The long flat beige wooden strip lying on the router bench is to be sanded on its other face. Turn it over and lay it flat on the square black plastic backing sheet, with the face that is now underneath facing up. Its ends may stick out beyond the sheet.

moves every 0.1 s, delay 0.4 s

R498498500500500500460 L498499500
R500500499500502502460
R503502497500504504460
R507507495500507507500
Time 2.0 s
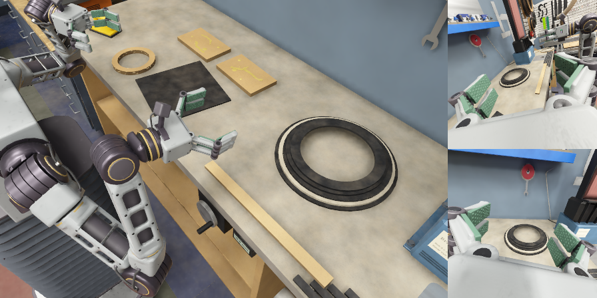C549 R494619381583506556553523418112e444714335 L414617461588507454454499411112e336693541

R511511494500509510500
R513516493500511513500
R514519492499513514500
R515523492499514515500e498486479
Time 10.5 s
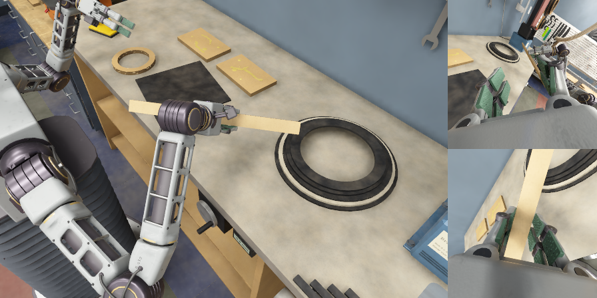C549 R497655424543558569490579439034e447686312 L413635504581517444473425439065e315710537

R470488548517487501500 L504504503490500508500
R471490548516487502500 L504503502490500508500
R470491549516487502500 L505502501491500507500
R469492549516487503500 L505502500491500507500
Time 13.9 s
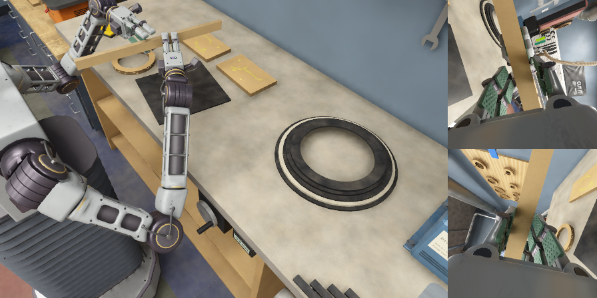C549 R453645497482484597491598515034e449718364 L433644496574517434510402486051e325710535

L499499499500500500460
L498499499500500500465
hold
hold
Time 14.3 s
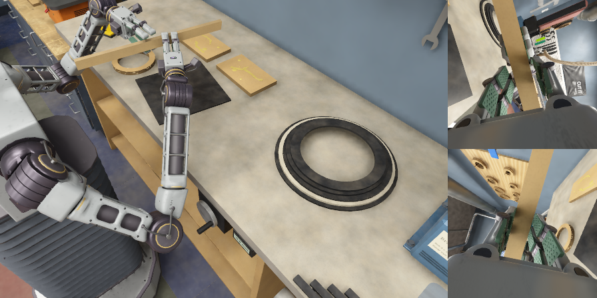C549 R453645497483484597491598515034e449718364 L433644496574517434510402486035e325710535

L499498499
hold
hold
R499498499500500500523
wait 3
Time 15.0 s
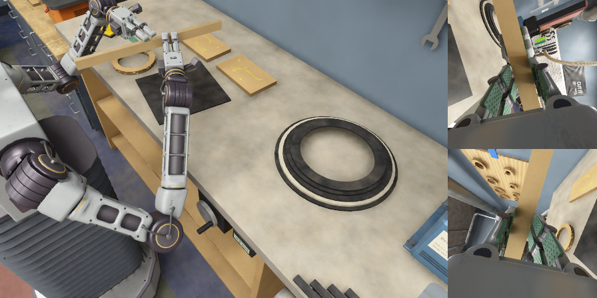C549 R453645497482484597491598515034e449718364 L433644496574517434510402486035e325710535

R499499498500500500512
R500501489 L499498500502501500500
R501502479 L499498502504503501500
R503503469 L500498503507505503500
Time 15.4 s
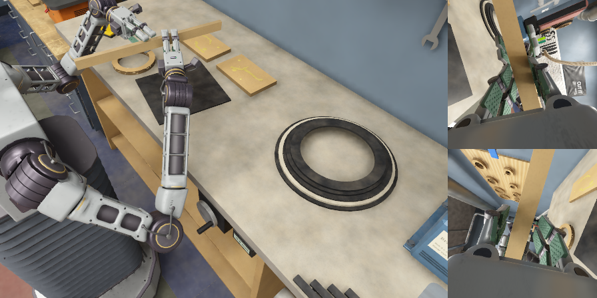C549 R453644497482484597491598515058e449718364 L433644496573517434510402486035e325710535

R503503464500500500540 L501498504510506505500
R503503459500500500540 L501500506513508505500e517477508
R502502457500500500534e483507468 L502503507514509505500
R501502459e482507472 L502505508515509506500
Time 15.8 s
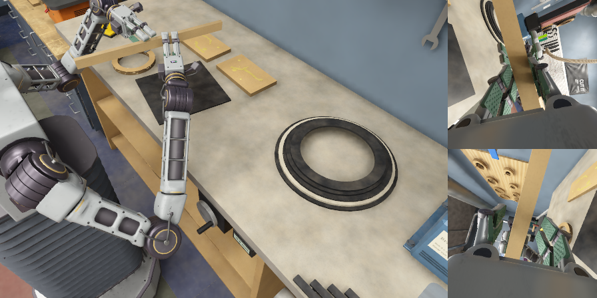C549 R454646489483484597491598515070e448719357 L433644497570522432512403480035e327707537

R499501465e483506477 L501507508516509506500
R498499471501499499500e486504482 L501509508516509504500
R497499476e488504486 L501511507516510503500
R497499482e491504491 L501514507516510503500
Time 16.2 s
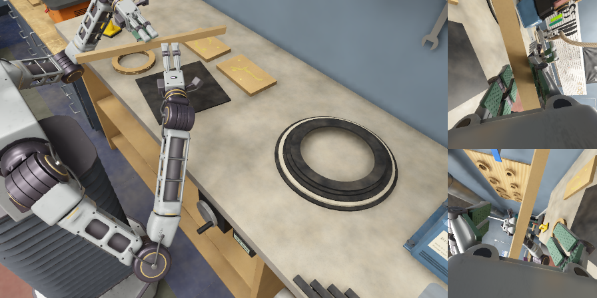C549 R456648472483484597491599515112e441721342 L434646500558542431516410459035e334697540

R497498487e494503495 L502515507517509503500
Re497501499 L502517507517509502500
R499498498 L501518506517509502500e503482504
L500519506517509501500e498480507
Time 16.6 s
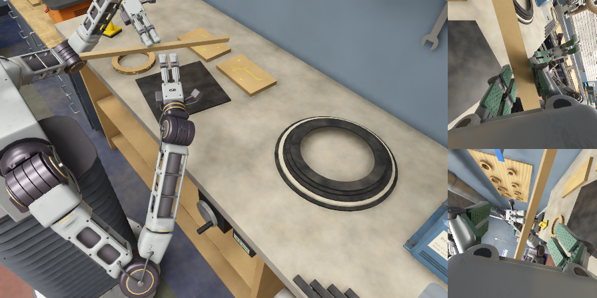C549 R455648461483483597492598515112e436722334 L435651504545561435513423437035e339688542

L500521507517509500500e494479509
L500522506516509499500e493481508
L500523505516509499500
L500524505516509499500
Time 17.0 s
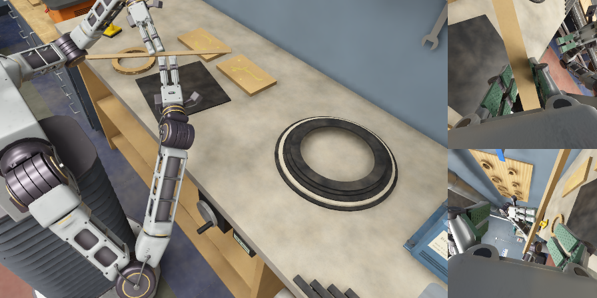C549 R455648459482483597492598515112e435723333 L437660507535577447505442419035e340680544

L500525504517510498500
L500525504517510497500
L500527503517509497500
L499529503516509497500
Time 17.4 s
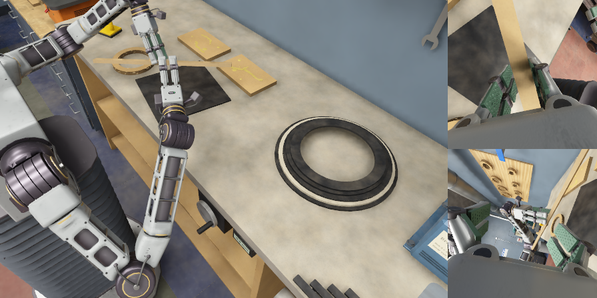C549 R455648459482483597492598515112e435723333 L437671509529588463492463407035e338675546

L499532503515509496500
L499536504511507496500
L499539504507504498500
L499534503
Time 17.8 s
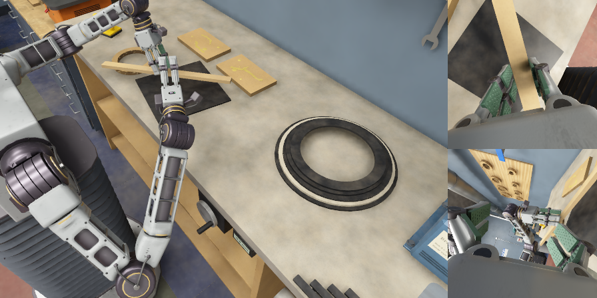C549 R455648459482483597492598515112e435723333 L438683511529594481477488403035e336676547

L499526501
L498516500
L498510500
L499505500
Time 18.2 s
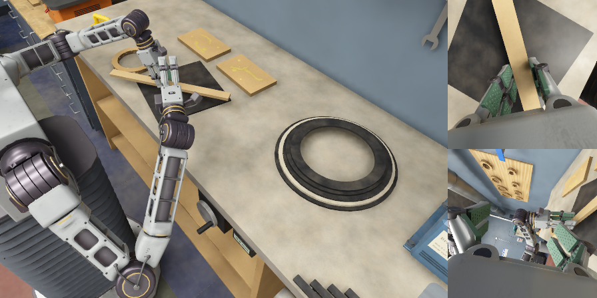C549 R455648460482483597492598515112e435723333 L438699512531595490470500405035e331681547

L499503499
hold
hold
L498500500500500500520
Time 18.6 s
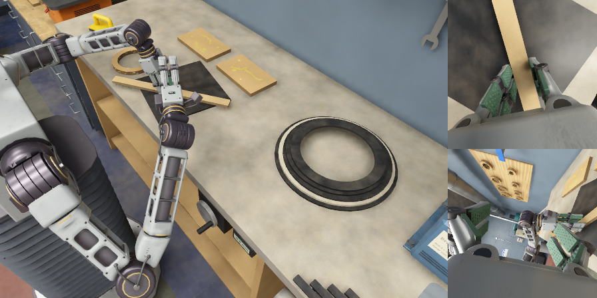C549 R455648459482483597492598515112e435723333 L438705512531595490470500405035e330684547

hold
hold
hold
L499497500500500500515
L497491500
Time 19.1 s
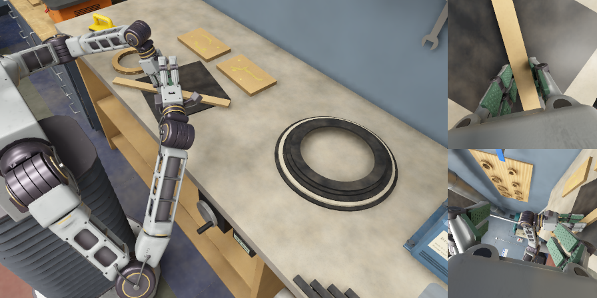C549 R455648459482483597492598515112e435723333 L438705512531594490470500405039e329684547

L493483501
L487473501
L481466501500500500540
L475462500500500500540
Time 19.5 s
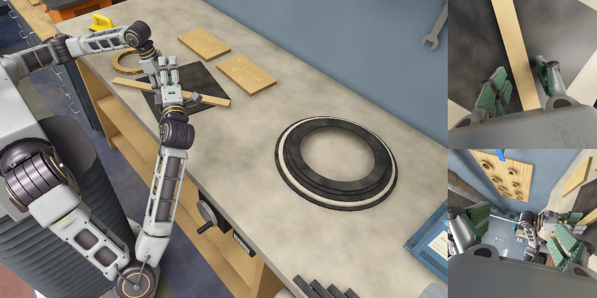C549 R455648460482483597492598515112e435723333 L438705512531595490470499405069e329684547

L471463499500500500534
L470467497
L472474496
L477481496
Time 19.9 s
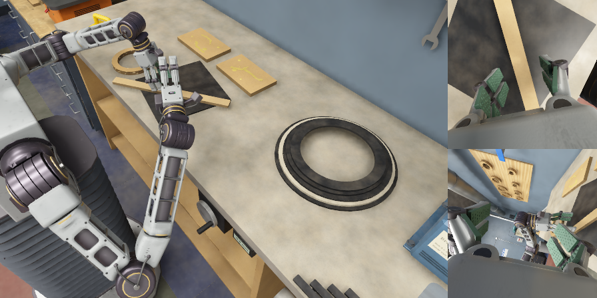C549 R455648459482483597492598515112e435723333 L432694513531595490470500405086e326679549

L484487497
L491493498
hold
hold
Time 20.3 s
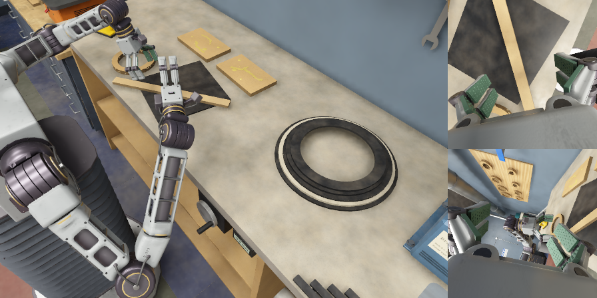C549 R455648459482483597492598515112e435723333 L421682511532594490470500404112e321675552

hold
hold
hold
hold
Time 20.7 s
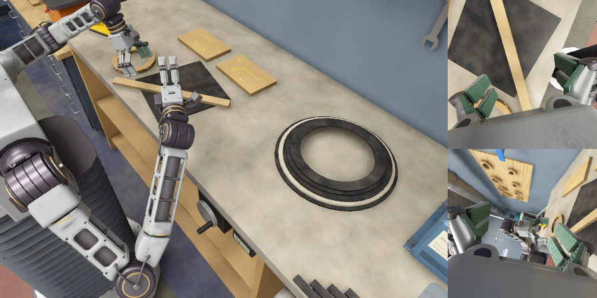C549 R455648460482483597492598515112e435723334 L418679511531594490470500405112e320674552

hold
hold
hold
hold
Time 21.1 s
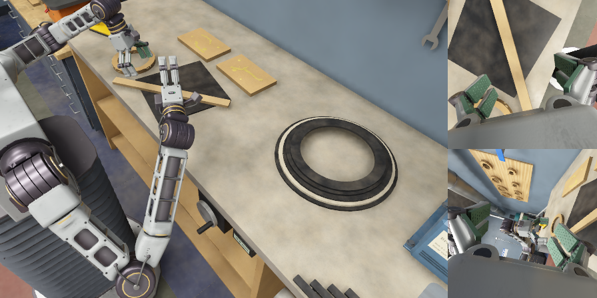C549 R455648460482483597492598515112e435723333 L418679511531595490470500405112e320674552

hold
hold
hold
hold
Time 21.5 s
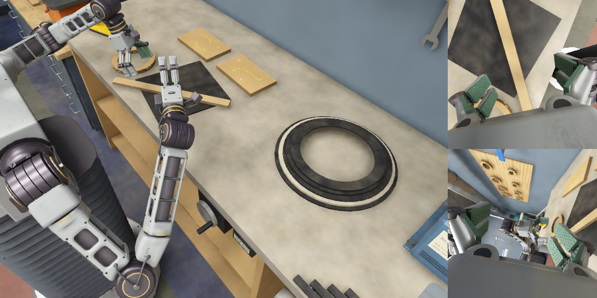C549 R455648460482483597492598515112e435723333 L418680511531595490470500405112e320674552

done
